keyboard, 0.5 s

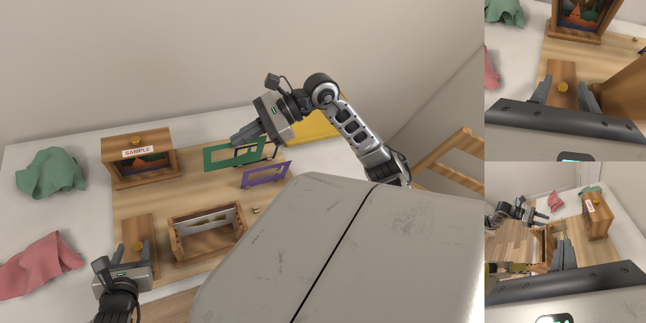R 31 452 350, -79 55 -25, -30 -1 95, 0. L -208 662 154, -14 57 81, 98 0 17, 50. Base. Camera 737, 8 84 54, 100 -10 0

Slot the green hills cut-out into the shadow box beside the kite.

R> a42 f1 s107 x1
